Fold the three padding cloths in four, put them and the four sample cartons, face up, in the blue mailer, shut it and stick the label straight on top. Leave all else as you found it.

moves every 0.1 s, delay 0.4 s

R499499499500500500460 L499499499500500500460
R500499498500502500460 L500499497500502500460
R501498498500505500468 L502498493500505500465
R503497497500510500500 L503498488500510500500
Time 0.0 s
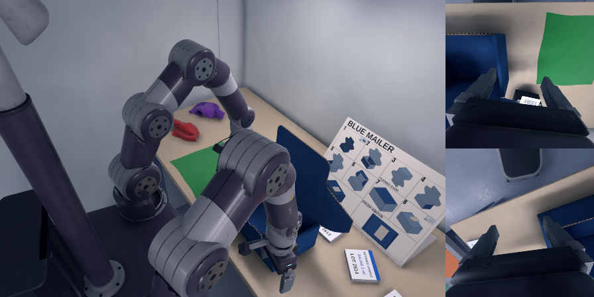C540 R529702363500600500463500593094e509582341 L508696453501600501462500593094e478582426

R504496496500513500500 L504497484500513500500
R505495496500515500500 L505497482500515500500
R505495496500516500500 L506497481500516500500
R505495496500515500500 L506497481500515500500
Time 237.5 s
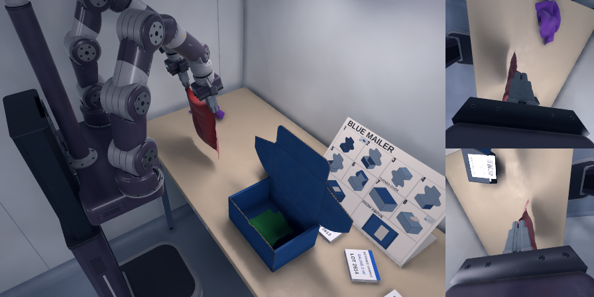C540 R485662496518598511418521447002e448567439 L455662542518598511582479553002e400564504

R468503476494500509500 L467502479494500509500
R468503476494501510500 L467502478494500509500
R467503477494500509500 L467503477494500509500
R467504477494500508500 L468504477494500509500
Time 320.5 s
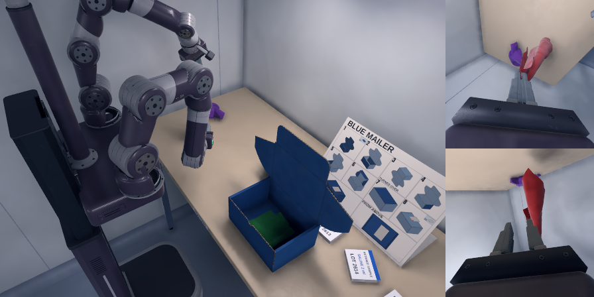C540 R474687504509521597400500509030e474607453 L468645542509590543426535443002e403565498

hold
hold
hold
hold
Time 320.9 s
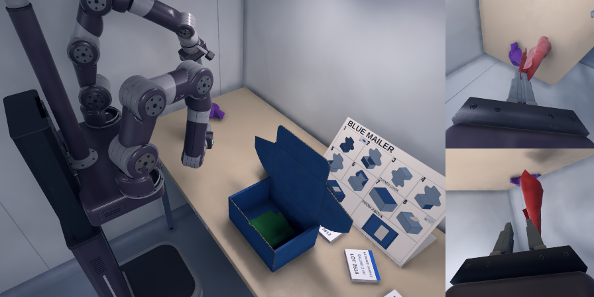C540 R474687504509521597400500509030e474607453 L468645542509590543426535443002e403565498

hold
hold
hold
hold
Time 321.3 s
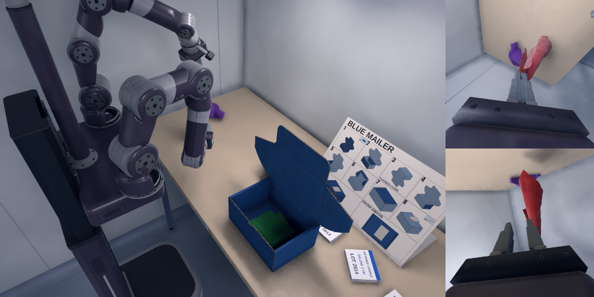C540 R474687504509521597400500509030e474607453 L468645542509590543426535443002e403565498

hold
hold
hold
hold
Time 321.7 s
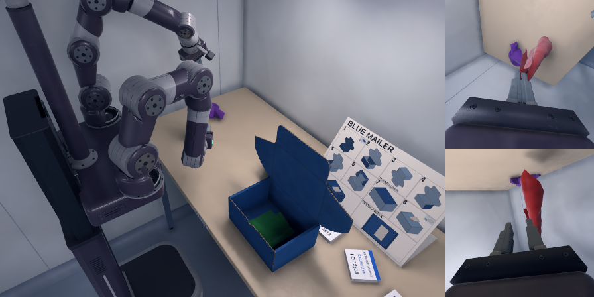C540 R474687504509521597400500509030e474607453 L468645542509590543426535443002e403565498

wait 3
L499499499500502501500
L499499499500504502500
L499499499501507502500
L499499499501510503500
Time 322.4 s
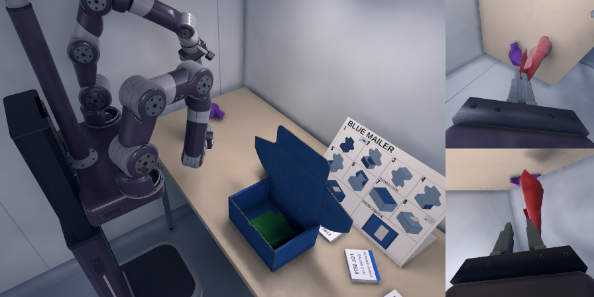C540 R474687504509521597400500509030e474607453 L468645542509590543426535443002e403565498

L499499499501511503500
L499499499501510503500
L499499499501510503500
L499499499500511503500
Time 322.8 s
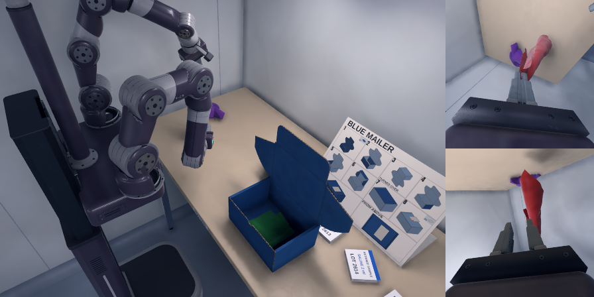C540 R474687504509521597400500509030e474607453 L468645542511590543420533450002e403565498

L499499499500511503500
L499498500501511503500
L499498500501511503500
L499499499501511503500
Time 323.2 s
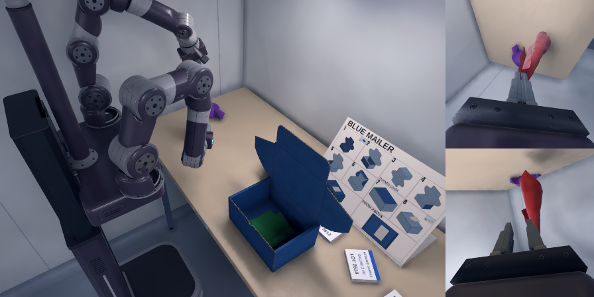C540 R474687504509521597400500509030e474607453 L468645542513590542412530464002e402564498

L499500499501510504500
L499499499501510503500
L499499499501509502500
L499499499501506502500
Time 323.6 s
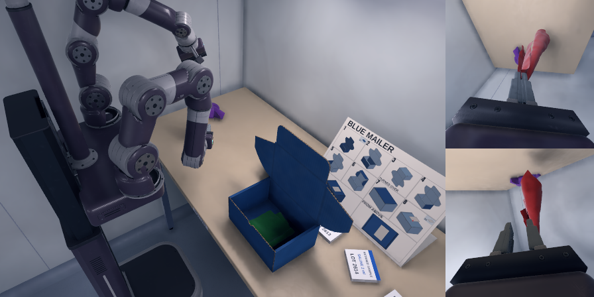C540 R474687504509521597400500509030e474607453 L469645542516590541405526480002e401564498

hold
L499499499500501500500
L499499499500501500500
hold
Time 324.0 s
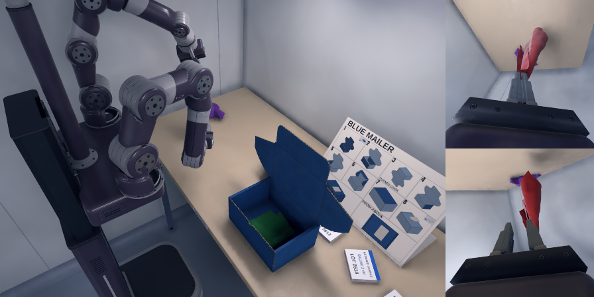C540 R474687504509521597400500509030e474607453 L468645542518590540403522494002e400564498

hold
hold
hold
hold
hold
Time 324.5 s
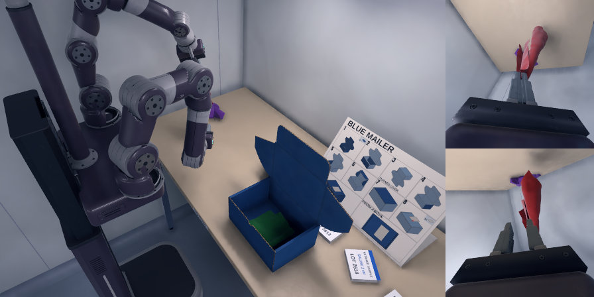C540 R474687504509521597400500509030e474607453 L469645542518590540402521496002e400564498

R500498504500497500490 L497499498
R501497508500493500500 L494499497
R502496513501489500500 L492499497
R502496517501486500500 L490499497
R502497519500484500500 L490499497
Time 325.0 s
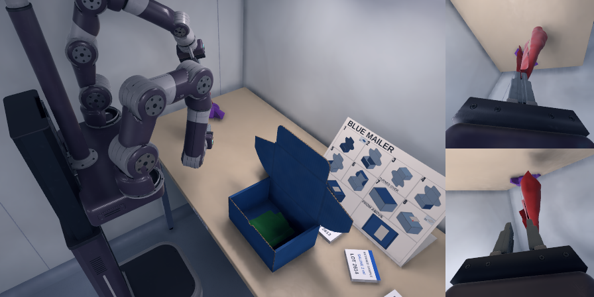C540 R474687504509521597400500509030e474607453 L469645542518590540402521496002e400564498

R501497520500484500500 L490499497
R500497521500484500500 L491499497
R499497522500484500500 L491500497
R498498522499485500500 L491499497
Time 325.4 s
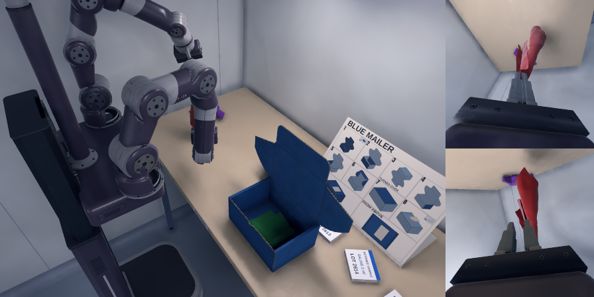C540 R475686510494520598400500494020e477606452 L466645541518590540402521496002e397563497

R498498523499485500500 L492499497
R497499525500484500500 L492499497
R496500526500485499500 L493499497
R495499527500486499500 L494499498
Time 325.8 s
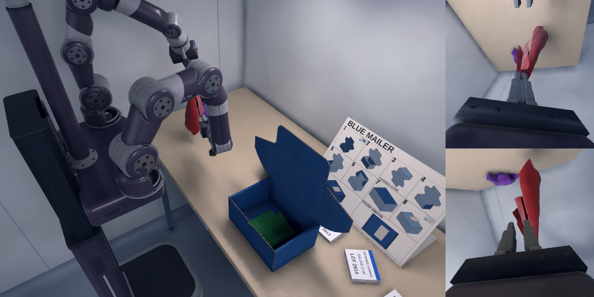C540 R476685520470520593405500469020e481607454 L462645540518590540402521496002e394563496

R495499527500487500500 L494499498
R495499522500489500500 L496499498
R496499515501492500500 L497499498
R498499507
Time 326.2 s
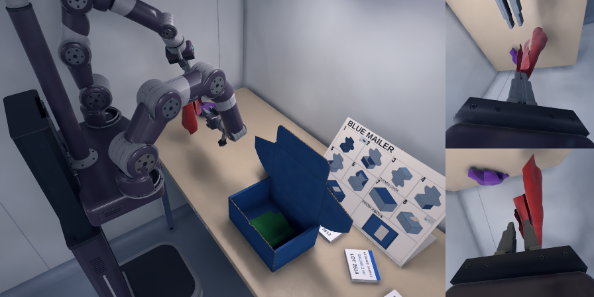C540 R475685532449521583415500448020e482612461 L459645539518590540402521496002e391562495

R499499501
hold
hold
hold
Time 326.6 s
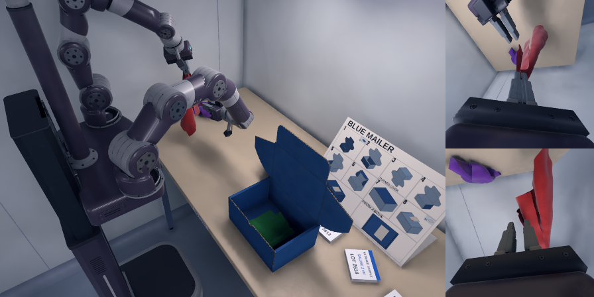C540 R474685542435521573425500434020e483619467 L457645539518590540402521496002e389562494

hold
hold
hold
hold
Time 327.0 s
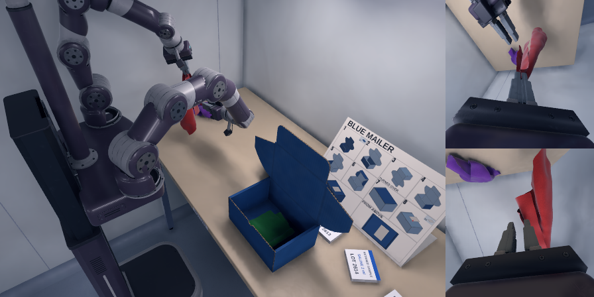C540 R473685542435521573425501433020e483620467 L457645539518590540402521496002e389562494

hold
R497499500502499498496
R493500502504498496500
R490502506506498493500
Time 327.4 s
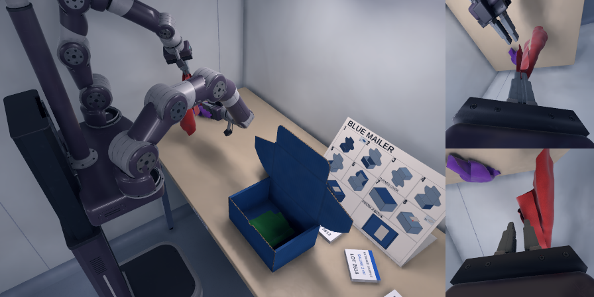C540 R474685542435521573425500434020e483620467 L457645539518590540402521496002e389562494

R487503509508498492500
R486503511505499494500
R486503512
R489502511
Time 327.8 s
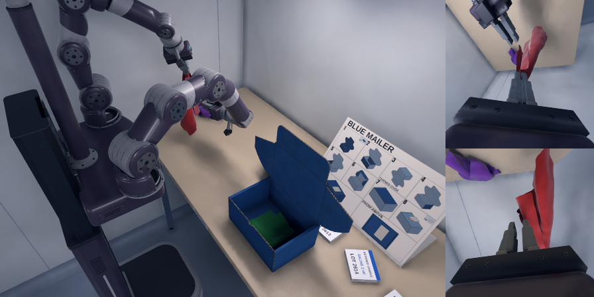C540 R472685543435520573426505432016e482620468 L457645539518590540402521496002e389562494

R493501507
R497500503
hold
hold
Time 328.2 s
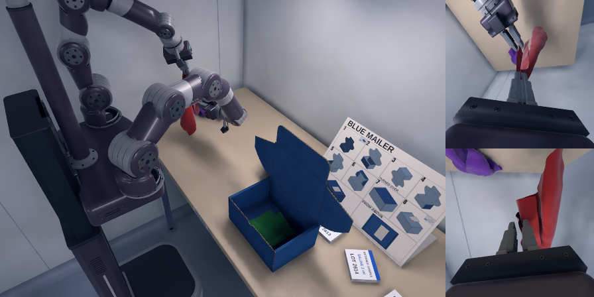C540 R467687548435521573429516432016e478621471 L457645539518590540402521496002e389562494

hold
hold
R499499499501500500484
hold
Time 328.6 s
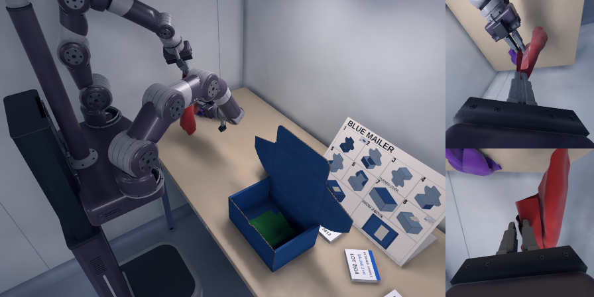C540 R465687551435521573428515432016e477622473 L457645539518590540402521496002e389562494

hold
hold
hold
hold
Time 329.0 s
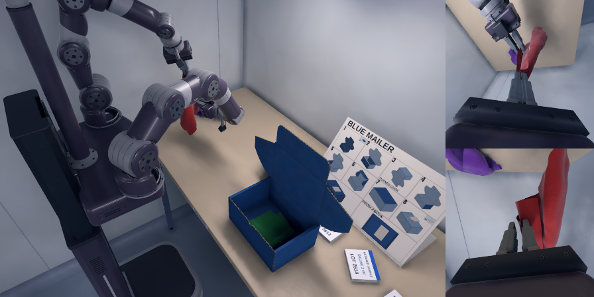C540 R465687551435521573428516432016e477623473 L457645539518590540402521496002e389562494

hold
hold
hold
hold
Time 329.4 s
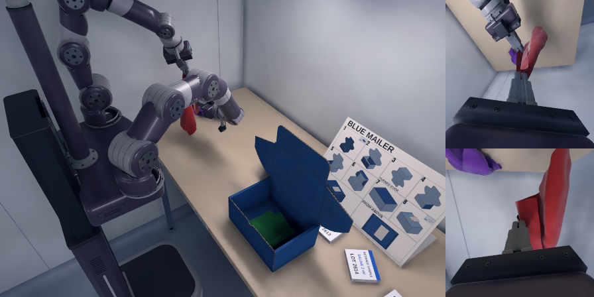C540 R465687551435521573428516432002e477623473 L457645539518590540402521496002e389562494

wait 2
R501498497499501500500 L499500499500503501500
R503498495497502500500 L499500500501507502500
R505497493496504499500 L499500502501511503500
R506497490495505498500 L499500502501514504500
R506496489494505498500 L499501502502515504500
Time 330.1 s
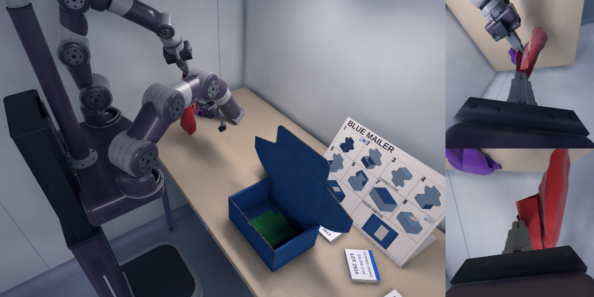C540 R465687551435521573428516432002e477623473 L457645539518590540402521496002e389562494

R506496490494505498500 L498501502502516504500
R505496490494505498500 L499500502502516504500
R505496489494505499500 L499501502501515504500
R505495489495505499500 L499501501501515504500
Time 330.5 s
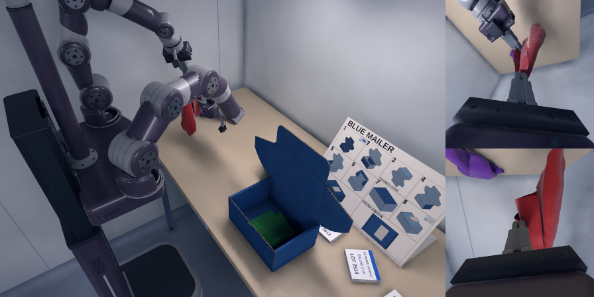C540 R467686548440526575425513435002e477618470 L457646540520590538402516511002e389562495

R506495489495505498500 L498501501502515504500
R506495488495505497500 L498502501502515504500
R505495488495506496500 L499502500502515504500
R505494488496506494500 L499501501502515504500
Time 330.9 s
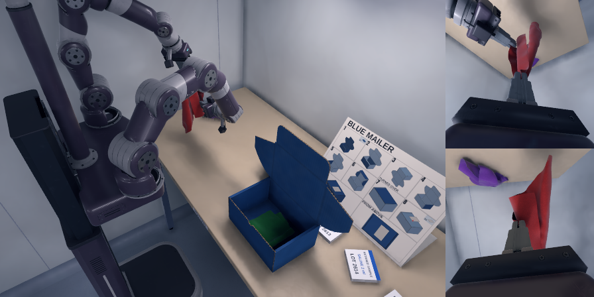C540 R470685544446534577420509441002e476610467 L457646542523591535407510535002e389562495

R505494488498506491500 L499501501503515504500
R505493488499506490500 L499502501503515504500
R504492488498506490500 L499502501503515504500
R504492487498506490500 L499502501503515504500
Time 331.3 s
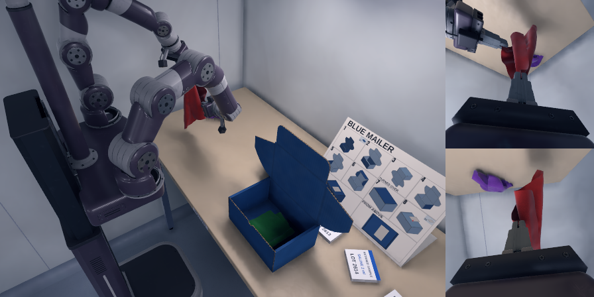C540 R472683539453540579416508446002e474602462 L456647542525591533415504553002e389562495

R505492487498506490500 L499503500503515504500
R505492486498506490500 L499503500503515504500
R504491486498507490500 L499503500503515504500
R504491486498507490500 L499503500503515504500
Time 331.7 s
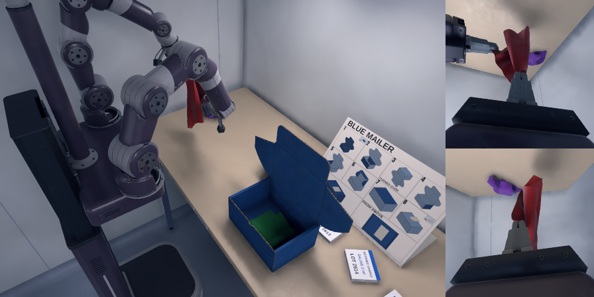C540 R475680533469550581412519455002e470594457 L456649544526592530432495573002e389562496

R504491486499506490500 L498503500502515504500
R504491487499506490500 L498503500502515504500
R505492487498506490500 L499503499503515504500
R505493486496505490500 L499503499503515504500
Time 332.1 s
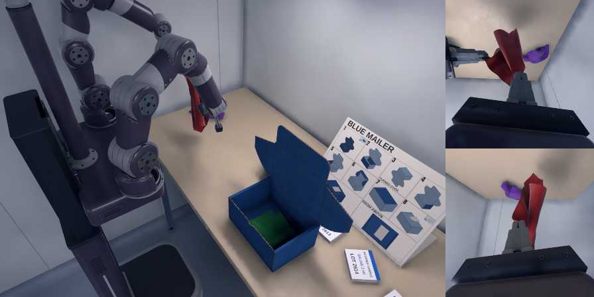C540 R477677527485556582412531463002e463587451 L456651544527592528452488587002e390562497

R504492485495505491500 L499504499503515504500
R505492486495505492500 L499505499503515505500
R506492486494504492500 L499505498502515505500
R506492486494504491500e490490489 L499505498502515504500e502501502
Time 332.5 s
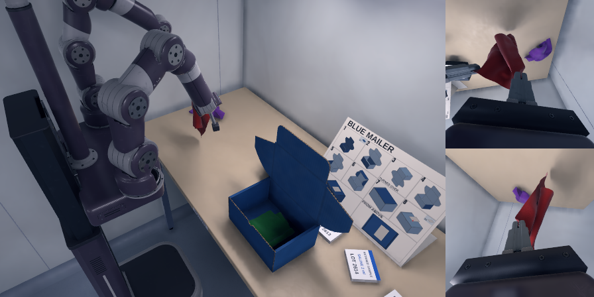C540 R479674522502559581415543471002e457582444 L456652545528593525474482595002e391562498

R506492486495504491500e490490491 L499505499502515504500e504499504
R505492487495504491500e490492489 L499505499502515504500e505499505
R505492487495505492500e489494489 L499505499502515504500e504500504
R504493487494505492500e490495489 L498505499503515504500e503501503
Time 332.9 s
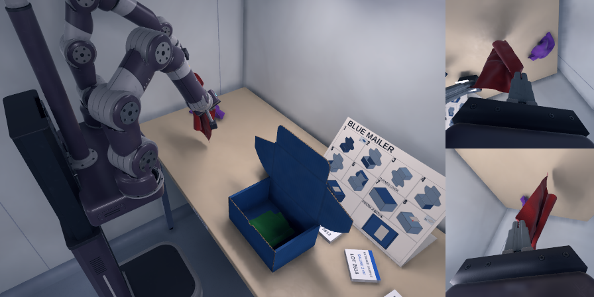C540 R481670515515564575419551472002e450578438 L456655544526594523498477597002e393562499

R502494488493503494500 L498504498503515504500
R499496489491502499500e495492495 L498504497501515505500e501501501
R497496489488501504500 L497503496500515505500
R496496490487500506500e501487501 L496503496500516505500e501502501
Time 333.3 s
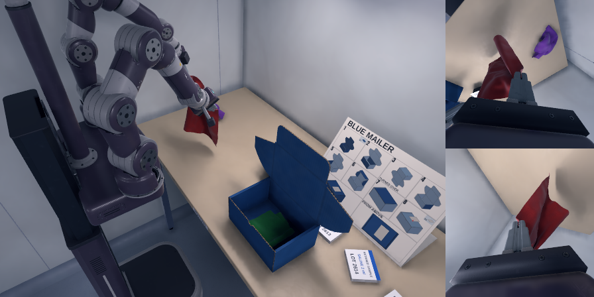C540 R484667509528567568424559473002e446574433 L455658544525595520522474594002e395563501

R496496489487500507500 L494503495500516505500
R495497489487500506500 L493504493500515505500
R493498488487500506500 L491503492500514505500
R492497487487500506500 L490502492500513505500
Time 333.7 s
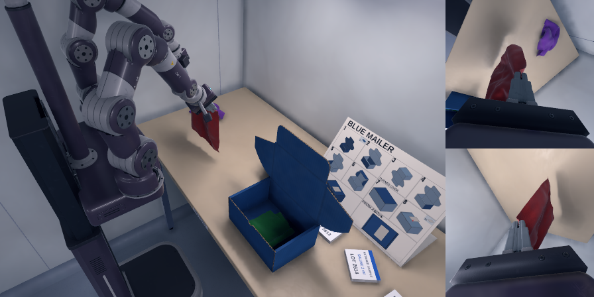C540 R483665504531576557424556467002e443571430 L455660543523596517545474586002e396563502

R490498485486499507500 L489502491499512505500
R488499483485499507500 L486502489498510505500
R486498481485499506500 L483502487497508506500
R483498478485499506500 L480502484497507507500
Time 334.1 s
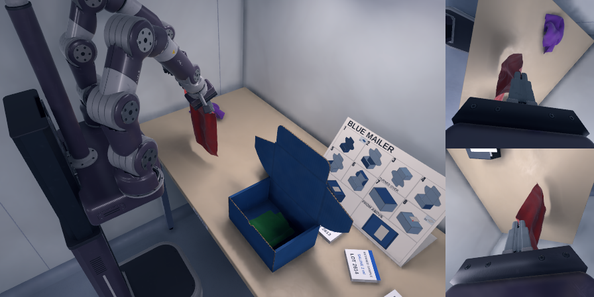C540 R481664500522588542419540458002e443567430 L452661541519598512566479572002e396564502

R481499477486499506500 L478501484497507506500
R483499481488499505500 L481501486497506505500
R487500486491499504500 L486501489498504504500
R494500493 L493500494
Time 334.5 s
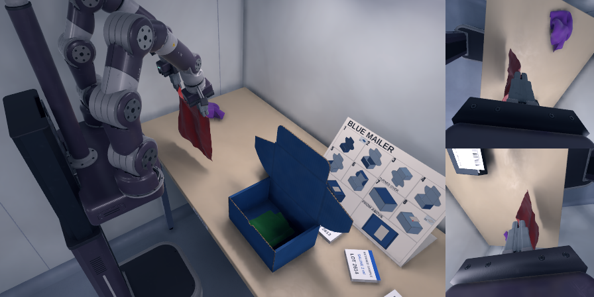C540 R475663493512597522416522450002e443566431 L446663537512599507578486561002e395563501

R499500498498500501500
hold
hold
L499499499500501500500
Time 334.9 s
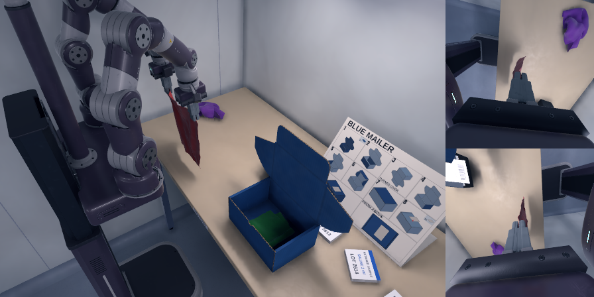C540 R467663485505600505416506446002e442566431 L437664531505600503584494555002e391563498

L499499499
hold
hold
hold
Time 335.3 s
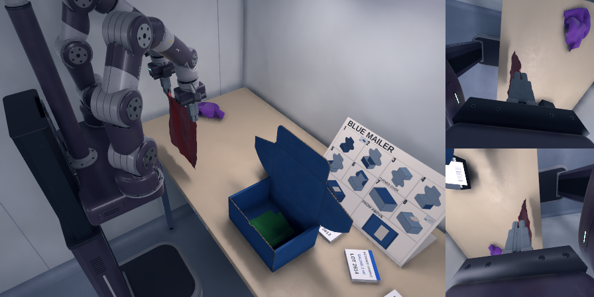C540 R467663484504600503416505446002e443566432 L437664531504600503584495555002e391563498

hold
hold
hold
hold
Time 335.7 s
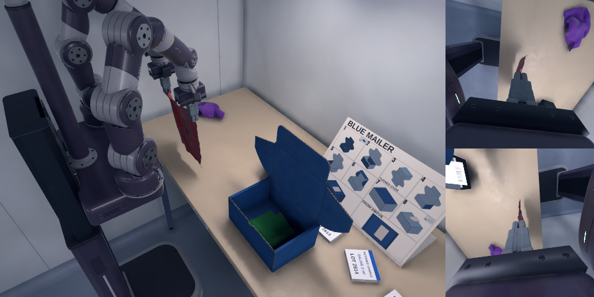C540 R467663484504600503416505446002e443566432 L437663531505600503584495554002e391563498

hold
hold
hold
hold
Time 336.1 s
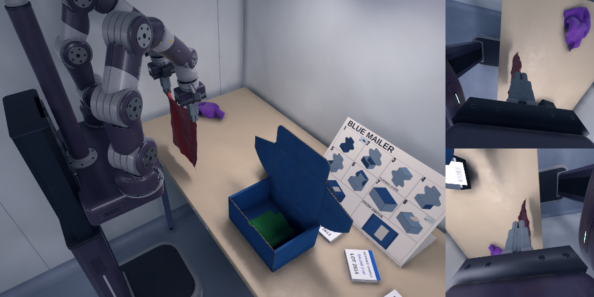C540 R467663484504600503416505446002e443566432 L437663531505600503584495554002e391563498

hold
hold
hold
hold
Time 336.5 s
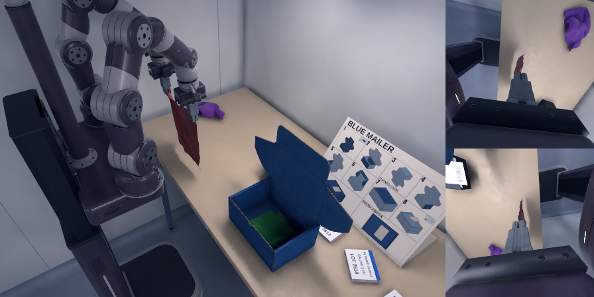C540 R467663484504600503416505446002e443566432 L437663531505600503584495554002e391563498

hold
hold
hold
hold
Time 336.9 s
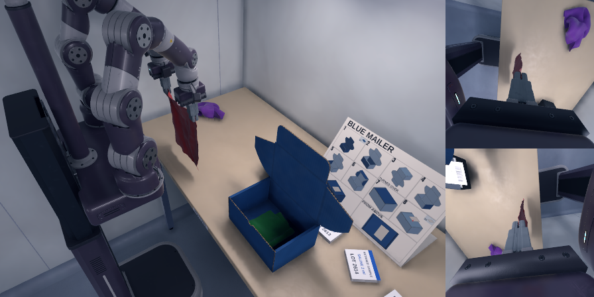C540 R467663484504600503416505446002e443566432 L437663531505600503584495554002e391563498

hold
hold
hold
hold
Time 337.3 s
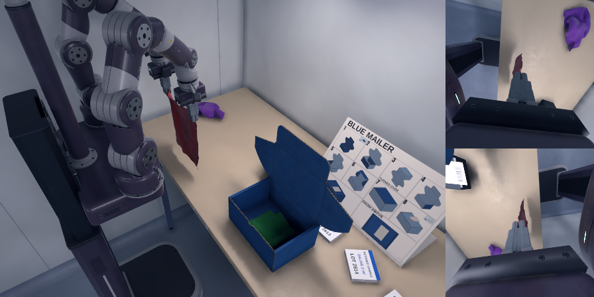C540 R467663484504600503416505446002e443566432 L437663531505600503584495554002e391563498

hold
hold
hold
hold
